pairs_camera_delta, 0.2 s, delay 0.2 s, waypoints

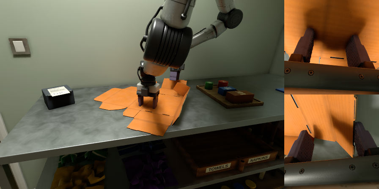R 194 -95 975, -11 99 12, 37 -7 92, 74. L 28 46 781, 0 93 37, 92 15 -36, 60. Base. Camera 347, 0 -93 -37

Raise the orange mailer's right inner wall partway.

R: position x=-20 y=-28 z=-65 rotation rx=+3.4 ry=+0.2 rz=-1.4 grip=-1 | L: position x=+2 y=+8 z=+1 rotation rx=-0.2 ry=-0.8 rz=-0.3 grip=+1 | base forward=+0 left=+0 turn_left=+0.0
